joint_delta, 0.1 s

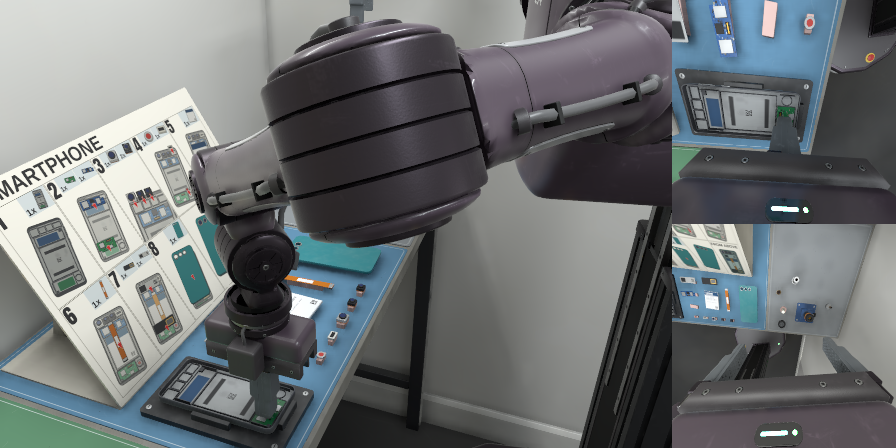R joints 0 141 26 122 -73 54 143, 363 -276 379, 0 0 -100, 0 -100 0, 110. L joints 98 53 -123 113 -64 -6 46, 401 242 31, 0 1 -100, -98 20 0, 0. Torso joints 709. Base. Camera 234 730 548, 15 -86 -48, -99 -17 -1

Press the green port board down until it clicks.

R503500500500498502498500 L509508508513490505510518 B500500500
